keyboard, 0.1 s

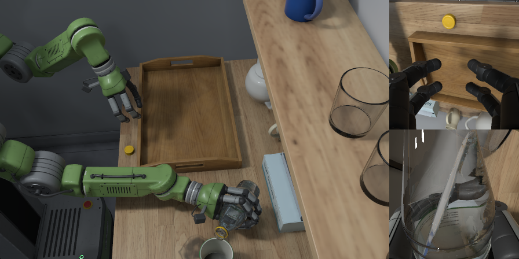R 129 853 394, 93 3 -38, -17 92 -35, 0, tips 18 -7 143, 18 3 143, -18 4 143, -18 -5 143. L -203 804 702, 34 92 -18, -4 21 98, 35, tips 19 25 147, 18 -25 146, -18 -25 146, -18 25 146. Camera 946, -2 79 62, 100 3 0

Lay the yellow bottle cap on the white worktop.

L> d1 r1 w3 l1 x1
